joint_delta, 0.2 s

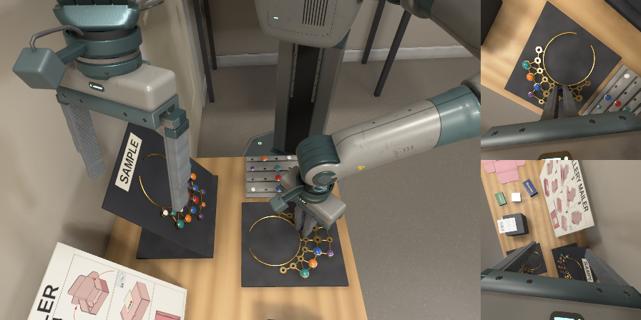R joints 102 0 -67 41 71 -103 38, 809 -30 352, 25 0 -97, 0 -100 0, 128. L joints 100 32 -119 98 95 -66 37, 619 185 18, -1 0 -100, -43 -90 0, 11. Torso joints 708. Base. Camera 961 211 697, -55 -28 -79, -40 91 -5

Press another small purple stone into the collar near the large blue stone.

L498500500498500501498515 B500500500
